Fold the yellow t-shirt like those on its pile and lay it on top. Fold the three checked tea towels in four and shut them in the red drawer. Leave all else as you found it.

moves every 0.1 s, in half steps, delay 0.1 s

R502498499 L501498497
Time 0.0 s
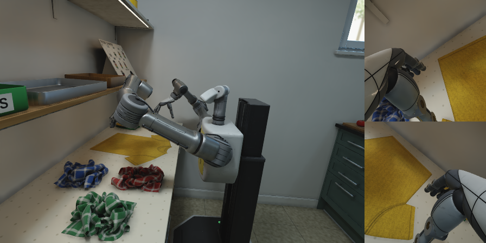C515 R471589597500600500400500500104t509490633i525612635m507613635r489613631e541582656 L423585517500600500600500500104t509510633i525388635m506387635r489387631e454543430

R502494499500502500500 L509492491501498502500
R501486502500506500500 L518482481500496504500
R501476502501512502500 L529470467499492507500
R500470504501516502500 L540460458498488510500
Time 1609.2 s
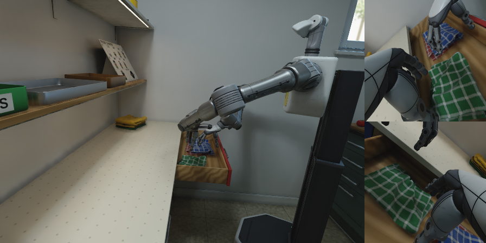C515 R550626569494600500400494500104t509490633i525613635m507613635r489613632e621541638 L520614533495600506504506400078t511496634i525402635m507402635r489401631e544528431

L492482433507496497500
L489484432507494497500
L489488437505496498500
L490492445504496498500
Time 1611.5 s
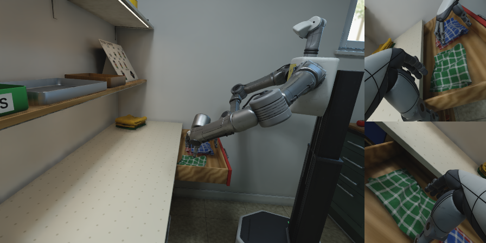C515 R548626563494600499401494488104t509490633i525613635m507613635r489613632e610541642 L521609499496599513522513403078t511496634i525402635m507402635r489401631e575528407

B505456571
B505457568
B505461563
B504467553
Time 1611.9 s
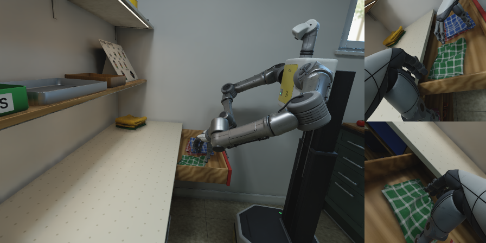C515 R546626554495600498406494468104t509490633i525613635m507613635r489613632e590541643 L533609486494599512542514410078t511496634i525402635m507402635r489401631e605528407

B502475540
B501484525
hold
hold
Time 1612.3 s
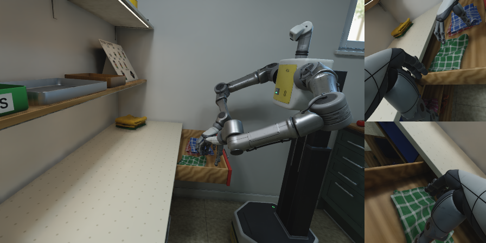C515 R546627549495600497410494456104t509490633i525613635m507613635r489613632e578541642 L541609480492599511552513416078t511496634i525402635m507402635r489401631e623528409

B500500500
Re513520505
Re536552517
Re552574518
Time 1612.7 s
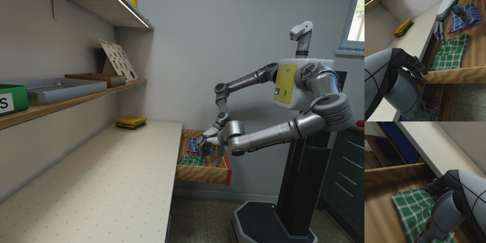C515 R546626548495600498411495455104t509490633i525613635m507613635r489613632e579542643 L542609478492599511553514416078t511496634i525402635m507402635r489401631e623528410

Re559580513
R502498499e563580504
Re566578496
Re569576488
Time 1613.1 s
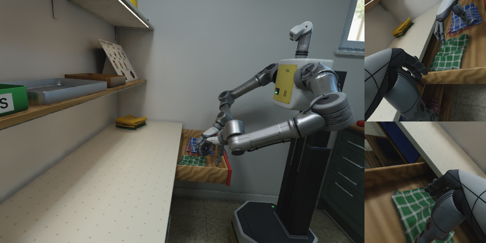C515 R546626548496600497411495455104t509490633i525613635m507613635r489613632e591558646 L542609479492599511553513416078t511496634i525402635m507402635r489401631e623528410

Re571574483
R503500503e553554482
Re524524489
hold
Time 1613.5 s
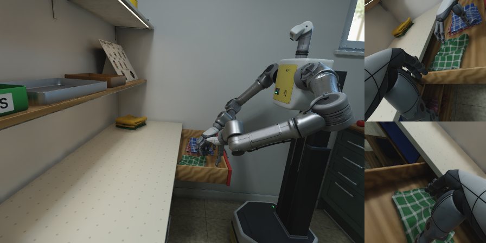C515 R546626548496600497411495456104t509490633i525613635m507613635r489613632e605573644 L542609479492599511553514416078t511496634i525402635m507402635r489401631e623528410

hold
R507494510498504505500t501505501i500495501m500497500r500497500
R514486520498508510500t501508501i500491501m500493500r500494500
R520480528498510514500t502511500i500489500m500490500r500491500
